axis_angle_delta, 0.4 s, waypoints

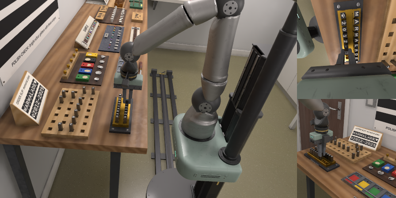R 362 -29 63, 0 -1 -100, 100 -1 0, 11. Base. Camera 351 772 687, -8 -79 -60, -99 1 11

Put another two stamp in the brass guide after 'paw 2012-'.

position: 0.0 0.0 -1.3; rotation: 0.00 -0.97 -0.23 0.1; gripper: 2.1
base: 0.0 0.0 0.0
